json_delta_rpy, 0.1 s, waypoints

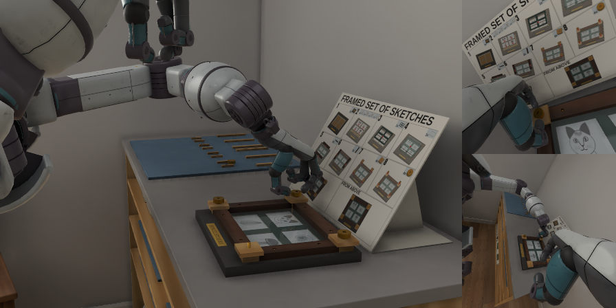R 342 -444 384, 0 0 -100, 71 71 0, 16, tips 24 32 133, 26 84 135, 8 55 93. L 750 -117 47, 0 -2 -100, -100 -10 0, 17, tips 24 -32 133, 25 -84 135, 9 -54 92. Base. Camera 167 -1109 427, 38 90 -24, 92 -39 0

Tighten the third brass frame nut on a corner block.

{"right": {"position": {"x": 0.4, "y": 0.1, "z": -0.1}, "rotation": {"roll": 0.2, "pitch": -0.2, "yaw": -0.1}, "grip": 0.13, "thumb": {"thumb_x": 0.0, "thumb_y": -0.2, "thumb_z": 0.0}, "index": {"index_x": -0.2, "index_y": 0.1, "index_z": 0.2}, "middle": {"middle_x": 0.0, "middle_y": 0.1, "middle_z": 0.0}}, "left": {"position": {"x": -2.0, "y": -2.0, "z": 0.6}, "rotation": {"roll": 1.2, "pitch": -0.4, "yaw": 37.7}, "thumb": {"thumb_x": 0.1, "thumb_y": 0.3, "thumb_z": -0.3}, "index": {"index_x": -0.2, "index_y": 0.0, "index_z": -0.1}, "middle": {"middle_x": 0.0, "middle_y": 0.2, "middle_z": -0.5}}, "base": {"forward": 0.0, "left": -0.1, "turn_left": 0.0}}
